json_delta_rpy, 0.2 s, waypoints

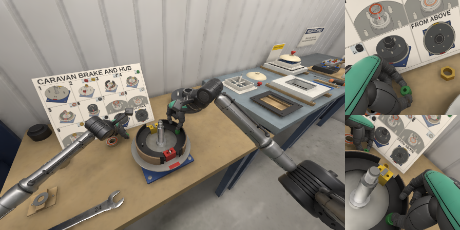R 533 -84 119, -3 9 -100, 86 51 2, 16, tips 15 25 125, 15 69 125, 6 43 73, -10 40 65, -22 39 59. L 598 134 15, 15 -31 -94, -91 -41 0, 6, tips 16 -31 124, 16 -61 124, 7 -45 63, -10 -43 56, -22 -42 51. Base. Head -8 32. Camera 146 -13 492, 76 -12 -64, -14 -99 2

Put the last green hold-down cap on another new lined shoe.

{"right": {"position": {"x": -0.3, "y": -2.9, "z": 7.7}, "rotation": {"roll": 0.3, "pitch": 0.1, "yaw": -0.1}, "grip": 0.19, "thumb": {"thumb_x": 1.0, "thumb_y": -3.1, "thumb_z": 0.6}, "index": {"index_x": -0.1, "index_y": -0.3, "index_z": -0.1}, "middle": {"middle_x": -0.1, "middle_y": 0.1, "middle_z": -0.4}, "ring": {"ring_x": 0.2, "ring_y": 0.5, "ring_z": -0.1}, "little": {"little_x": 0.2, "little_y": 0.0, "little_z": 0.0}}, "left": {"position": {"x": 1.9, "y": -1.3, "z": 12.6}, "rotation": {"roll": 0.0, "pitch": 0.2, "yaw": 0.0}, "grip": 0.00, "thumb": {"thumb_x": 0.6, "thumb_y": -13.3, "thumb_z": -3.9}, "index": {"index_x": 2.0, "index_y": 13.1, "index_z": -4.5}, "middle": {"middle_x": 0.0, "middle_y": 0.0, "middle_z": -0.1}, "ring": {"ring_x": -0.1, "ring_y": -0.3, "ring_z": -0.2}, "little": {"little_x": 0.4, "little_y": 0.0, "little_z": 0.1}}}
